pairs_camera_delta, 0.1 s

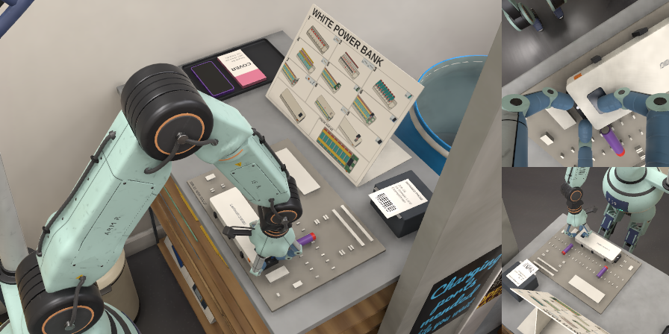R 37 202 1205, -7 56 83, 50 -69 51, 33, tips 0 -24 133, 22 12 128, -21 12 132. Base. Camera 1062, 0 -67 -74

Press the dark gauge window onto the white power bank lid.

position x=+1 y=+4 z=+2 rotation rx=-0.7 ry=+0.2 rz=-0.1 grip=+1 thumb thumb_x=+0 thumb_y=+0 thumb_z=-1 index index_x=+0 index_y=+1 index_z=+11 middle middle_x=+1 middle_y=+0 middle_z=-1 | base forward=+0 left=+0 turn_left=+0.0
